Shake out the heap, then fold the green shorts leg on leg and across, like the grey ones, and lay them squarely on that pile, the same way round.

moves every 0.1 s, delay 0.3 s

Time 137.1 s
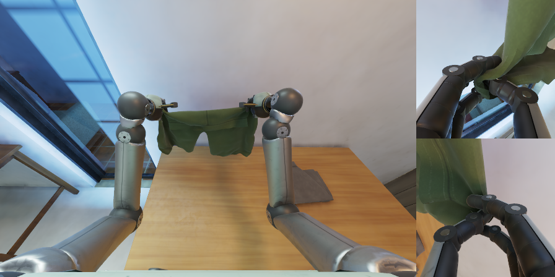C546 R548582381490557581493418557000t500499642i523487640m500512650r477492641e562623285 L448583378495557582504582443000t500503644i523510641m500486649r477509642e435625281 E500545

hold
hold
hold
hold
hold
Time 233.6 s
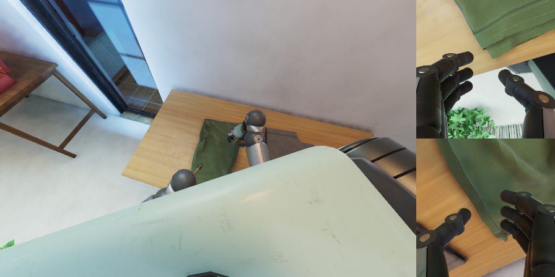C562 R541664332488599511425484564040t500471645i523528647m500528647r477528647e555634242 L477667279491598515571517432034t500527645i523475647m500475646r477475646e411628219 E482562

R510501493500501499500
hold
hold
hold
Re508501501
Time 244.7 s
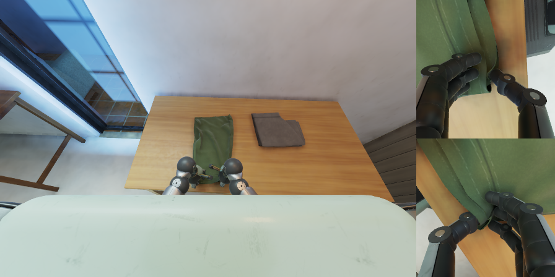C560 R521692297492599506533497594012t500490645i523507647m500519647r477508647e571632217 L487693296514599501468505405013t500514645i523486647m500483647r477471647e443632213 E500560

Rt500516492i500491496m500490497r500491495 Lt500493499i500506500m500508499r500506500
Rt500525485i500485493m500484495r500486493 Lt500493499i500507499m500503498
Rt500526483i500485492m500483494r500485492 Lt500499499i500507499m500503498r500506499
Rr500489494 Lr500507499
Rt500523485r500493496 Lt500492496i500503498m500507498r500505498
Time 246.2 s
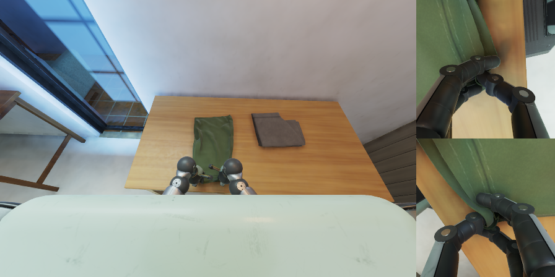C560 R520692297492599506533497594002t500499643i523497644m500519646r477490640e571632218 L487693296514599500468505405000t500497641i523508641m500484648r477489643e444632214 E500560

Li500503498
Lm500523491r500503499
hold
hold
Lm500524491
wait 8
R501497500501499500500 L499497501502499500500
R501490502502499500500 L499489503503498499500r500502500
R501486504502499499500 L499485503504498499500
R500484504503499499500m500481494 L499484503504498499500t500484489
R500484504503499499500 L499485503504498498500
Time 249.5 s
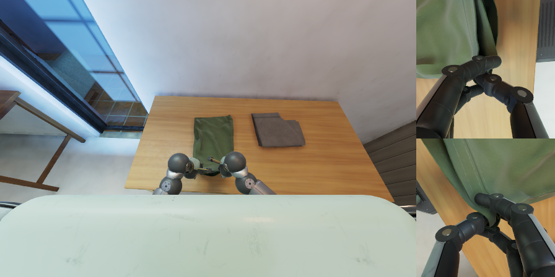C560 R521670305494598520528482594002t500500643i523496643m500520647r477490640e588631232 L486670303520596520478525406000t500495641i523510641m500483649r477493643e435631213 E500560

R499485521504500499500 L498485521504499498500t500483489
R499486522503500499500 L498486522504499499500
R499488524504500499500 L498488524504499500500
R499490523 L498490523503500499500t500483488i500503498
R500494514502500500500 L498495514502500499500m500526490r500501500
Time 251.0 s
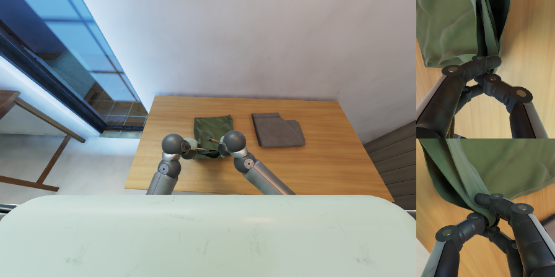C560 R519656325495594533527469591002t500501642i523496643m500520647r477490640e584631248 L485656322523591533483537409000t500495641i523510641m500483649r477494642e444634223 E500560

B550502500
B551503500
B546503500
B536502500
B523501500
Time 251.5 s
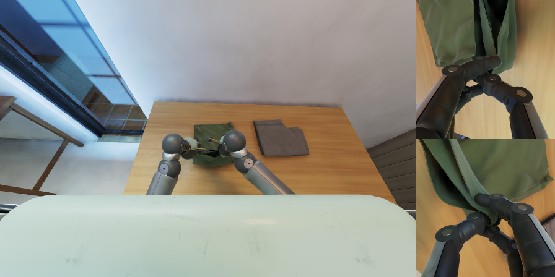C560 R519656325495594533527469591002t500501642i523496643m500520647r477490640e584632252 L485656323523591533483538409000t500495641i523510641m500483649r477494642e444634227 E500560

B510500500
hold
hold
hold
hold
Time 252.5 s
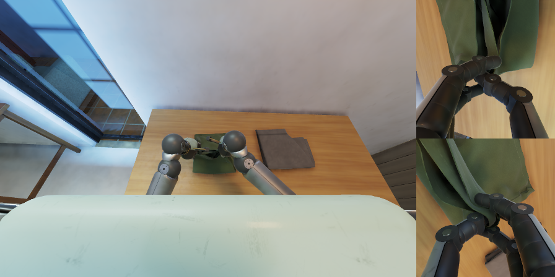C560 R519656325495594533527469591002t500501642i523496643m500520647r477490640e584631247 L485656322523592533483537409000t500495641i523510641m500483649r477494642e444634223 E500560

hold
L500501500
Le492501507
Le484502512
Le481501516
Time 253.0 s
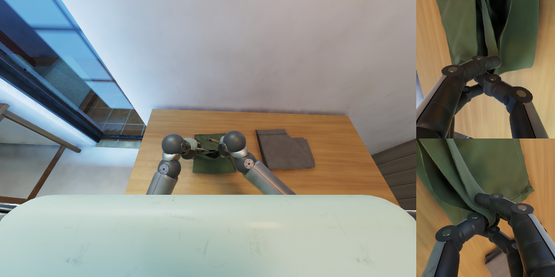C560 R519656325495594533527469591002t500501642i523496643m500520647r477490640e584631248 L485656322523591533483537409000t500495641i523510641m500483649r477494642e444634224 E500560

Le481501518
Le481500520
Le481500522
Le481499523
Le482498525
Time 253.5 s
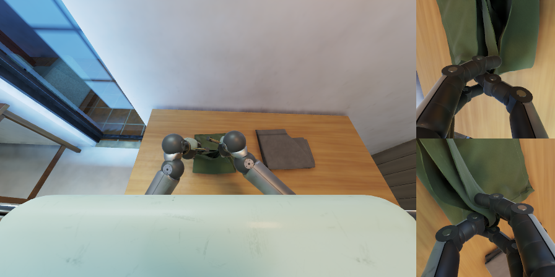C560 R519656325495594533527469591002t500501642i523495643m500520647r477490640e584631248 L485656323523591533483537409000t500495641i523510641m500483649r477494642e437635229 E500560

Le482496527
Rt500519487 Le482495529
L500501498e483494530
Le483493532
Le483491533
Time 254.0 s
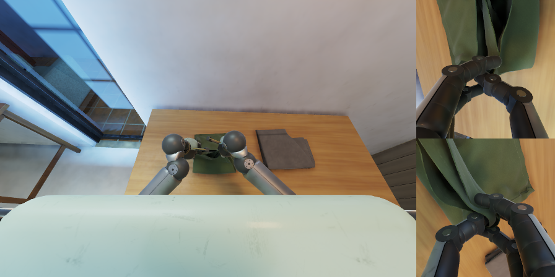C560 R519656325495594533527469591002t500501642i523495643m500520647r477490640e584631247 L485656323523591533483538409000t500495641i523510641m500483649r477494642e428634240 E500560

Le488493526
hold
R500500499
L499501499
hold
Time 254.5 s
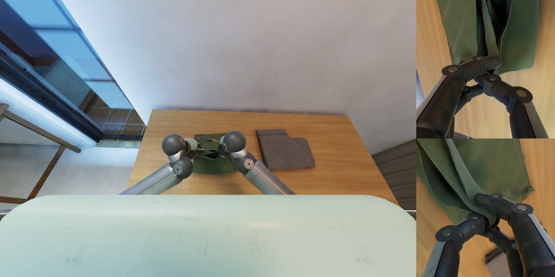C560 R519656324495594533527469591002t500501642i523495643m500520647r477490640e585631247 L485656322523591534484538409000t500495641i523510641m500483649r477494642e420631254 E500560

hold
hold
Le504503492
Le510506480
Le513507474
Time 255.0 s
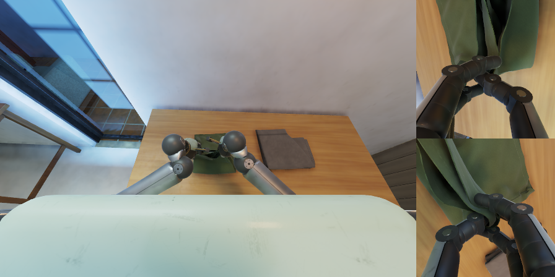C560 R519656325495594533527469591002t500501642i523495643m500520647r477490640e584631248 L485656322523591533483537409000t500495641i523510641m500483649r477494642e420631254 E500560

L500500499e514506474
Le514505475
Le514504477
Le515503478
Le516502479
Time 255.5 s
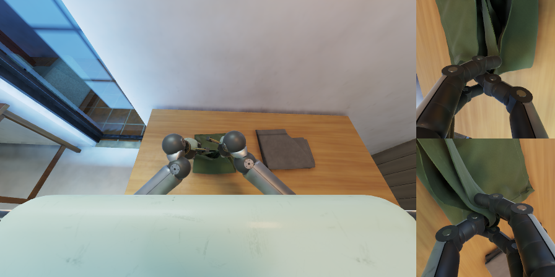C560 R519656325495594533527469591002t500501642i523495643m500520647r477490640e584631248 L485656322523592533483537409000t500495641i523510641m500483649r477494642e425633244 E500560

Le516501481
Le516500483
Le517500484
Le518499486
L499501499e518499487
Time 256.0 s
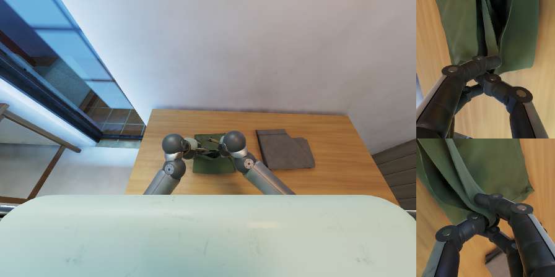C560 R519656325495594533527469591002t500501642i523495643m500520647r477490640e584631248 L485656322523592533483537409000t500495641i523510641m500483649r477494642e434635232 E500560

L499501500e519498490
R500501509 L499501509500499500500e515500503
R499502522501499501500 L499502521501497501500e508502519
R499504530 L498504529501496501500e504503528
R499506531501499501500 L498506531501496501500e502503529
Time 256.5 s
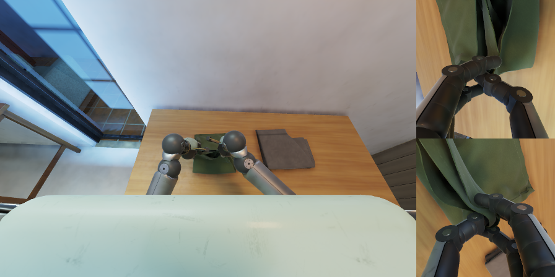C560 R519656325495594533527469591002t500501642i523495643m500520647r477490640e584631248 L485656323523592533483537409000t500495641i523510641m500483649r477494642e444634224 E500560

R499507530502499501500 L498507529501496501500
R500508528502499501500 L498508527501496502500
R500508527 L499509526500496502500
R500509527502499501500 L498510526500496502500
R500510526 L498510526501497501500i500503499
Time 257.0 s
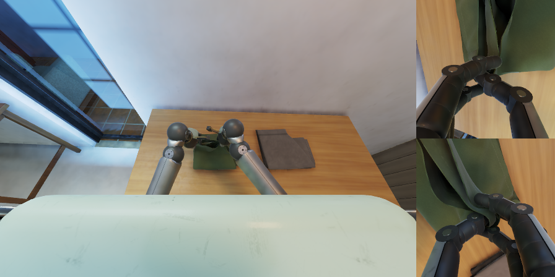C561 R519659341492593535526468591002t500501642i523495643m500520647r477490640e572634250 L485659338519592535489538408000t500495641i523510641m500483649r477494642e447635235 E500560

R500511525501499501500 L498511526501497501500
R500512525 L498513525500498501500
R499514524499500501500 L498514524499499501500
R500516523 L498516524498500501500
R500518523499499501500 L498518523
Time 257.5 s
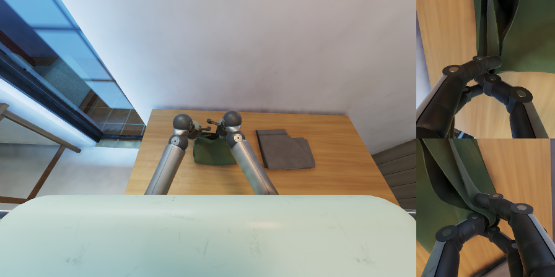C560 R518664356490593536525468591002t500501642i523495643m500520647r477490640e560634255 L484664353514592536494537407000t500495641i523510641m500483649r477494642e448634248 E500560

R500521523498499501500 L498521522499500500500
R499522522 L498523521498500500500
R499523521499500500500 L498524521498500501500
R500524520499500500500 L498524521499500501500t500483488
R500517514499500500500e499493517 L498518514499500500500
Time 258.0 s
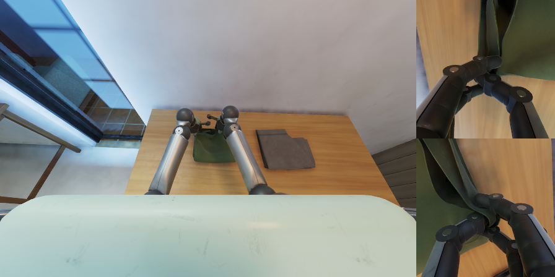C561 R517674369488594532525472593002t500501642i523495643m500520647r477490640e549631263 L483674366514593533494534406000t500495641i523511641m500483649r477494642e454632258 E500560

L499508505
hold
hold
hold
R501501500
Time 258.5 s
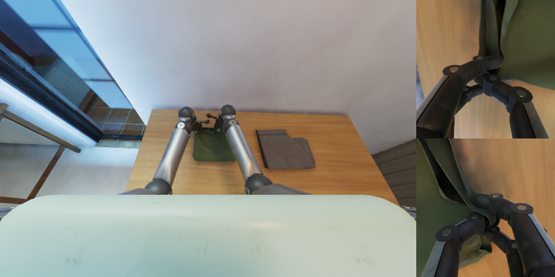C561 R516682376488595530525474593002t500501642i523495643m500520647r477490640e546627271 L483682373514594530494531405000t500495641i523511641m500483649r477494642e457629266 E500560

hold
R501504502 L499504502
R501508505499499501500 L499509504499500501500
R501511507 L499512506
R501512508499500500500 L498512508499500500500
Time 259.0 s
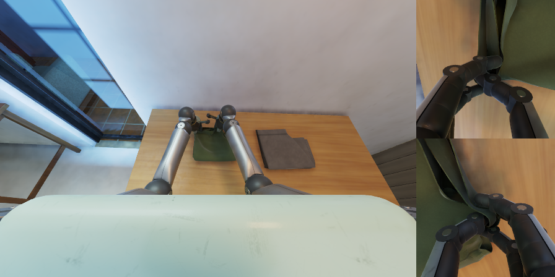C561 R517682376488595530525473593002t500501642i523495643m500520647r477490640e546627271 L483683373513594530494531405000t500495641i523511641m500483649r477494642e457629267 E500560

R501512508499500500500 L498513507498500500500
R501512507498500500500 L498512507
R501508505 L498509504
hold
hold
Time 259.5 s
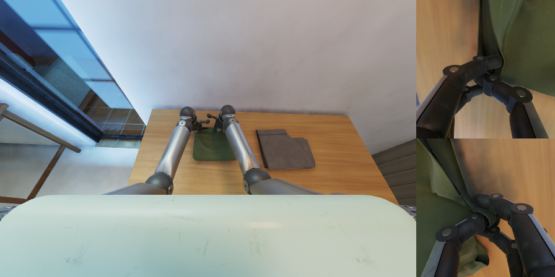C561 R517688380488595528525476594002t500501642i523495643m500520647r477490640e545625276 L482689377513595528493529404000t500495641i523510642m500483649r477494642e458627271 E500560

hold
R501501502 L498501501
R501501504501500500500t500513491i500499499m500484495r500505502 L498501503t500490492i500497500m500521492r500497501
R501500505t500493499i500515503m500495498r500518505 L498501504t500510501i500481504m500506496r500489503
R502500504501500500500t500477502i500523503m500505499r500531506 L498500504501500500500t500529504i500467505m500492497r500481504
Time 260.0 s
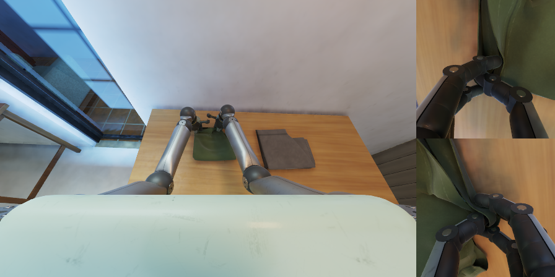C561 R516690382488596527525477594002t500501642i523495643m500520647r477490640e544623278 L482690378513595528493529404000t500495641i523510642m500483649r477494642e458626273 E500560

R501499504t500471503i500529503m500508499r500534505 L498499504i500471504m500488497r500481503
R500499503501500500500t500470502i500525501m500510499r500529502 L500499503501500500500t500532503m500487499
R499499503t500475501i500515501m500507500r500523501 L500500503t500527500i500487501m500492500
R500500503501500500500t500482499i500506500m500503500r500511500 L500500503501500500500t500523499m500497500r500498500
R500500504t500488499m500500501r500500501 L500500504t500517499i500495500
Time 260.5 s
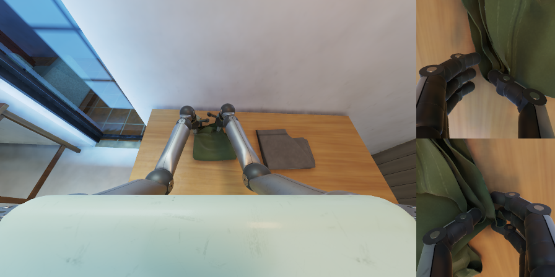C561 R517689384488595528525476594026t500481644i523518646m500525647r477518645e544622280 L482690381513595529493530405022t500516644i523482646m500477646r477476646e458625275 E500560

R500500503501500500500t500503500i500498500m500499500r500497500 L500500503501500500500
R499499503t500517498i500494499m500494499r500492499 L500500503t500505500
R499500503501500500500t500528494i500489498m500489497r500489498 L500500503501500500500t500501500m500501500
R500500502t500499501i500502500m500499500r500498500 Lt500498501
Rt500494502i500505501m500503501 Lt500496501
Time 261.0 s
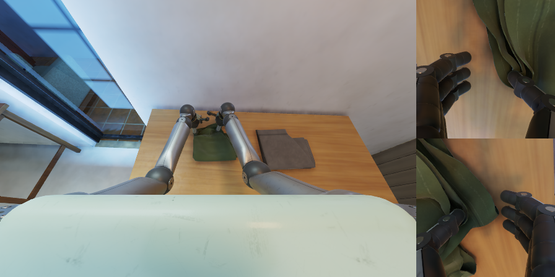C561 R517689386488595529525474593047t500464644i523527646m500529647r477531646e544621282 L482689383513595530493531405051t500540644i523473647m500472647r477472646e458624276 E500560

Rt500497502i500501501m500501501r500501501 Lt500494501
Rt500497501i500503501m500503501r500502501 Lt500493501
Lt500493501
Ri500503500 Lt500493501
hold
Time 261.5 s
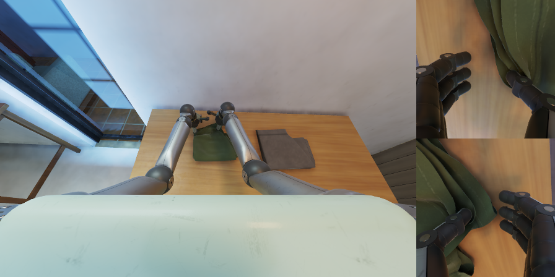C561 R517689387488595530525474593035t500473644i523525646m500525646r477526646e544621282 L482689384513594530493531405046t500536644i523473646m500472647r477472646e458624277 E500560

Lt500496500
L500501500
R500500505501500499500 L500500505501500500500
R499499511503501499500 L500499511503500500500
R499497513503501499500 L500498513504499500500t500501500
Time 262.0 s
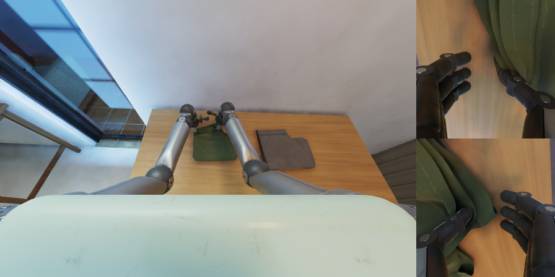C561 R517689387488595530525474593038t500471645i523528647m500527647r477527647e544621282 L482689384513594530493532405039t500529645i523473646m500472647r477472646e458624277 E500560

R499497511503500499500 L499497511503499500500
R500495508504500499500 L499495507503500500500
R501495503503500499500 L499495503503500500500t500501500
R503491499503498497500 L498492500503499501500
R507488497503496495500 L496488498502499502500
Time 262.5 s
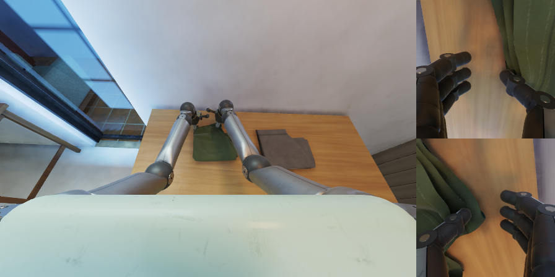C561 R516688393490593534525469592039t500471645i523528646m500527647r477528647e544618286 L481688390513593535494536407038t500528645i523473646m500472647r477472646e458622280 E500560

R511485494502495494500 L493485497502500503500
R515482492502494493500 L491482496502500503500
R517481490502494493500 L489481494502499503500
R519482489502495494500 L488481493502499503500
R519483488502495494500 L488483493501499503500
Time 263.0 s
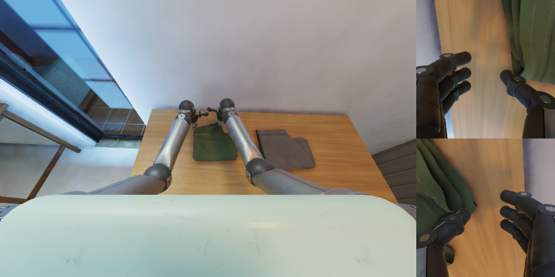C561 R520681393495592539517463591039t500471645i523528646m500527647r477528647e547621284 L479681390510592539493540409039t500529645i523473646m500472647r477472646e456623278 E500560

R519486487502495494500 L487487492501499503500
R518490485500496496500 L488490491500499502500
R517492484 L488492488499499501500
R516493481499500500500 L488493484
R516494477498500500500 L488494480498498500500
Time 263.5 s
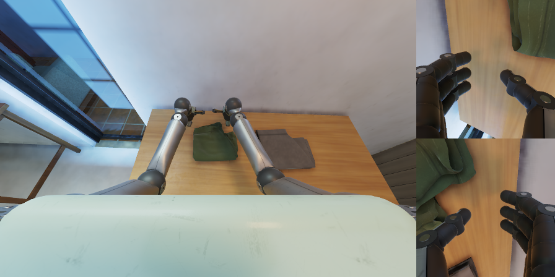C561 R530672387501591542503458591039t500471645i523528646m500527647r477528647e557626277 L472672386504591542493542409039t500529645i523473646m500472647r477472646e451626274 E500560

R516494474498499500500 L488494475
R517494472498499500500 L488494472498498500500
R518495468 L487495468498498500500
R517496465498500500500 L487496466498498501500
R517496462498499500500 L487497462
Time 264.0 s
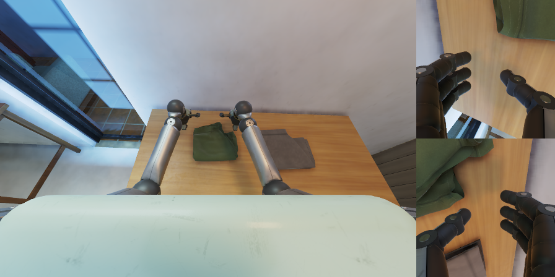C561 R539668375500592540501460592039t500471645i523528646m500527647r477528647e562630267 L466668376503592539495539408039t500529645i523473646m500472647r477472646e446630267 E500560

R517496461498499500500 L486497459498499500500
R517498458 L486497456498498500500
R517498456498500499500 L486498454498498500500
R518499454498499499500 L486499452498498500500
R518500454498499500500 L485500452498498500500
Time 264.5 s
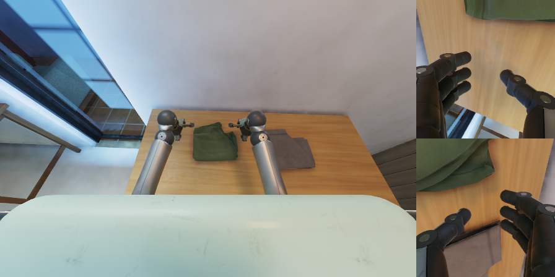C561 R549665355500593537501463593039t500471645i523528646m500527647r477528647e564634250 L459666356501593537498537407039t500529645i523473646m500472647r477472646e440634251 E500560

R512501468 L490500467
R504501488 L496501487
hold
R501502502 L501502502
R500501500t500499500i500501500m500501500r500501500 Lt500501500i500499500m500499500r500499500
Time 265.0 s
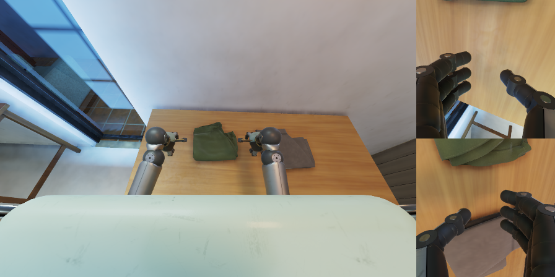C560 R558664336499594535500465594039t500471645i523528646m500527647r477528647e562635230 L453664335500594535500535406039t500529645i523473646m500473647r477472646e433635232 E500560

R495503497498502500500t500495500i500504500m500505500r500505500 L508503497498502500500t500504500i500496500m500496500r500496500
R488507495496503501500t500492500i500508500m500508500r500508500 L517507494496504500500t500508500i500492500m500492500r500492500
R485509496495504502500t500489500i500510500m500511500r500511500 L522509494496504500500t500511500i500490500m500490500r500490500
R484510496495505503500t500490500i500510500m500510500r500510500 L523510495495504500500t500511500i500490500m500490500r500490500
R485510496495505503500 L523509496495505499500
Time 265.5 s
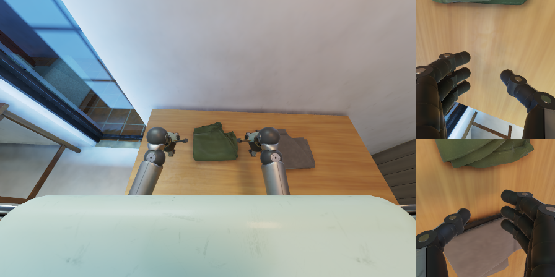C560 R556666335500595532501468595043t500469645i523530647m500530647r477530647e564635229 L455666335501595532498532405042t500531645i523471646m500471647r477470646e433635231 E500560

R485509496495504502500 L523509495495505499500
R484509495495504502500 L524509494496505499500i500498500m500498500
R485509495495504503500 L523509494496505500500
R485509496495504503500 L523509495495505500500
R484510496495504502500 L523510495495505499500
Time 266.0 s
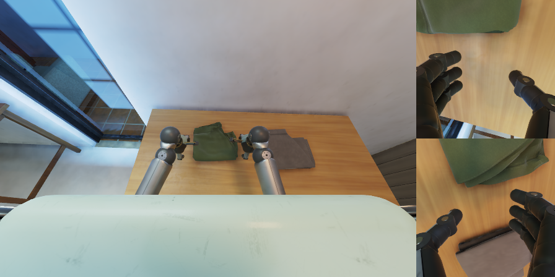C560 R548671333498597523510477597064t500458645i523540647m500540647r477541647e565635232 L468671332504597523490524403064t500542645i523460646m500460647r477460646e436635235 E500560

R484510496495505502500 L523509495495505499500
R485510495495505502500 L523509494495504499500
R485509495495504502500 L524509494496504499500
R485509496496504503500 L522509495496505500500
R489506497497503502500 L515506497497504500500
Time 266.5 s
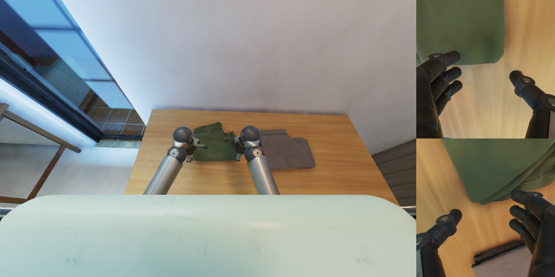C560 R539675331496599514519487597065t500458645i523541647m500541647r477541647e563635236 L480675329506599514482515403065t500542645i523459646m500459647r477460646e441635239 E500560

hold
R500501499
L500500498
L500501498
R499507500 L500507500
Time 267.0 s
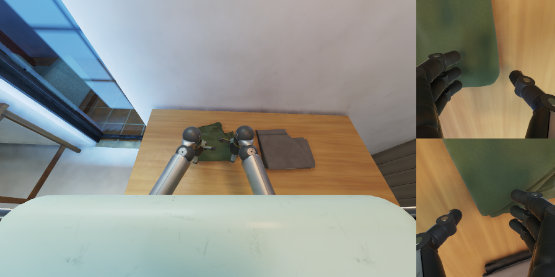C560 R534678329494599508524493597065t500458645i523541647m500541647r477541647e560635238 L488679328507599508476510403065t500542645i523459646m500459647r477460646e446635242 E500560

R499514502 L500514501
R499516503 L501516501
R498515503 L501516500
R498514502 L501514500
R499512501 L500513500
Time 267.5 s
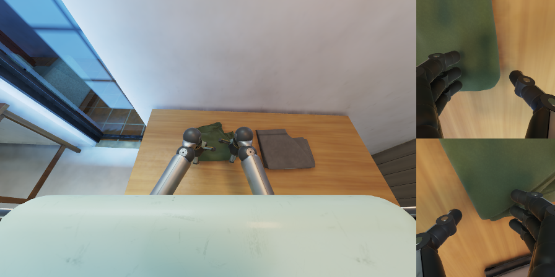C560 R534681330494599508524493597065t500458645i523541647m500541647r477541647e559635238 L488681328507599508476510403065t500542645i523459646m500459647r477460646e446635242 E500560

R500511501 L500511501
R500510501 L500510501
R500509501 L500509501
R500508501 L499509500
R500507500 L500507500
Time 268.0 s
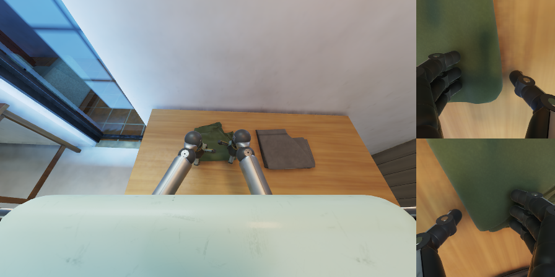C560 R533689331494599508524494597065t500458645i523541647m500541647r477541647e558635239 L489689329507599508476510403065t500542645i523459646m500459647r477460646e448635242 E500560

R500506500 L500506500
R500505500 L500504500r500499500
Rm500501500
R500503499
hold
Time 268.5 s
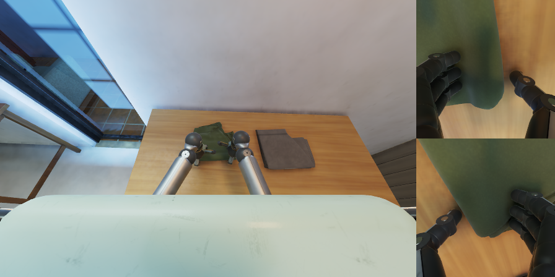C560 R533692332494599509524493597065t500458645i523541646m500540647r477541647e557635239 L489692329507599508476510403065t500542645i523459646m500459647r477460646e448635242 E500560

Rt500501500i500499500m500499500r500499500 Lt500499500i500501500m500501500r500501501
R500503500t500505500i500495500m500495500r500495500 L500502500t500496500i500505500m500504500r500504500
R500503501 L500502502t500495500m500505500r500505500
R501502502t500505500i500495500m500495500r500495500 L500502502i500505500m500505500r500505500
R501503501t500505500i500495500m500495500r500495500 L500502502t500495499i500505500m500505500r500505500
R500503501t500505500i500495500m500495500r500495500 L500502502t500495499i500505500m500505500r500505500
R500503501t500505500i500495500m500496500r500495500 L501502502t500495500i500505500m500505500r500505500
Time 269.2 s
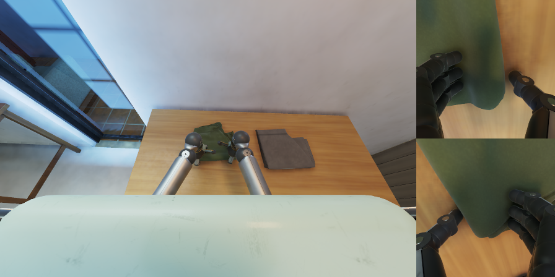C560 R533692333494599509524492597059t500461645i523538646m500538646r477538647e557635240 L489692330507599509476510403060t500540645i523462647m500462646r477462646e448635243 E500560

R500503501t500505500i500495500m500496500r500495500 Lt500495500i500505500m500505500r500505500
R500503501t500505500i500495500m500496500r500495500 L500502501t500495500i500505500m500505500
R500503501t500505500i500495500m500496501r500495500 L500502502t500495500i500505500m500505500r500504500
R500503501t500505500i500495500m500496501r500495500 L500502502t500495500i500505500m500505500r500504500
R500503501t500505500i500495500m500496501r500495500 L500503502t500495500i500505500m500505500r500504501
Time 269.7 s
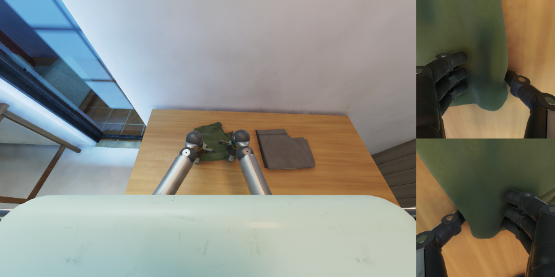C560 R534692334494599509524492597048t500466645i523532646m500532646r477532646e557635241 L489692332507599509476510403048t500534645i523468647m500468646r477468646e449635244 E500560

R500503501t500505500i500495500m500496500r500495500 L500503502t500495500i500505500m500505500r500504501
R500503501t500505500i500495500m500495500r500495500 L500503502t500495500i500505500m500505500r500504501
R500503501t500505500i500495500r500495500 L500503502t500495500i500505500m500505500r500505500
R501503501t500506500i500495500m500496500r500495500 L500503501t500495500i500505500m500505500r500505500
R501503501t500506500i500495500m500496500r500495500 L500503501t500495500i500505500m500505500r500505500
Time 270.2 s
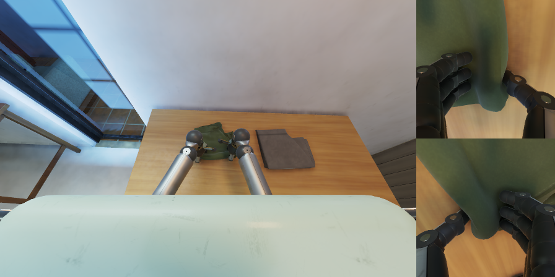C560 R534692336494599509524492597038t500471645i523526646m500527646r477527646e556635242 L489692333507599509476510403038t500529645i523474647m500473646r477473646e450635245 E500560

R500503501t500506499i500495500m500496500r500495500 L500503502t500495500i500505500m500505500
R500504501t500506500i500495500m500496501r500495500 L500504502t500494500i500506500m500505500r500505500
R501504501t500506500i500495500m500496501r500495500 L500504502i500506500m500505500
R501503501i500495500m500496501r500495500 L500503502t500498500i500506500m500505500r500504501
R500504501t500506499i500495500m500495500r500495500 L500504502t500499499i500506499m500505500r500504500
